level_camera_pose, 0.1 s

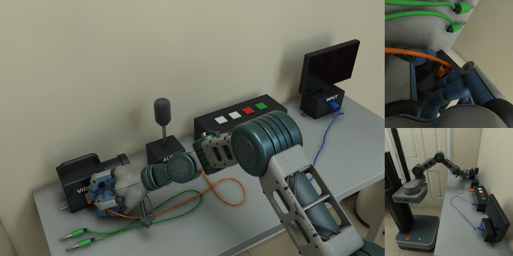R -264 723 673, -91 42 4, -41 -90 13, 30, tips 0 -46 158, -15 0 129, 0 3 150, 22 0 96. Base. Camera 785, -1 60 80, 100 2 0
R434681418409542504459410513030t500500500i500500500m500500500r500500500 B500500500

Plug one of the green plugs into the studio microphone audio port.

R434681418409542504459410513025t500503500i497500498m500498500r501500502
